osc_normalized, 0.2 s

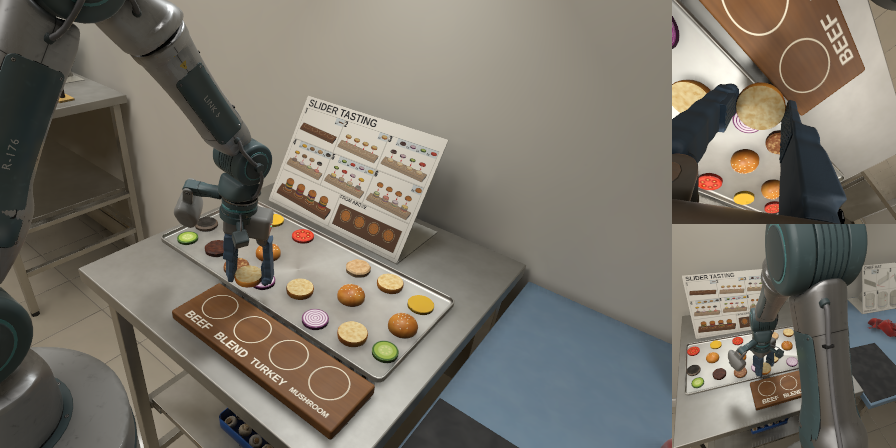R 409 -211 65, 0 10 -100, 0 100 10, 54. Base. Camera -321 -434 648, 85 4 -52, 8 -99 6

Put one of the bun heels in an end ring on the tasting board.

[-0.194, 0.157, -0.019, 0.000, 0.000, 0.000, -0.05, 0.000, 0.000, 0.000]
